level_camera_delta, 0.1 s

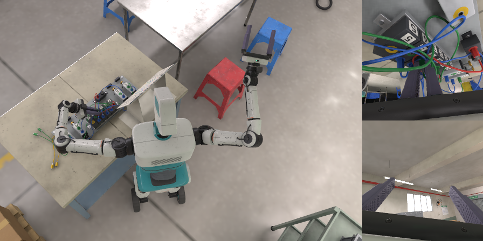R 522 1133 1070, 10 -62 78, 97 23 6, 128. L -376 1906 956, 65 72 25, -33 -2 94, 12. Base. Camera 1995, 9 90 43, 99 -10 0

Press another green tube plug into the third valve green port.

R502500496500500500500 L510491498498502497488 B500500501
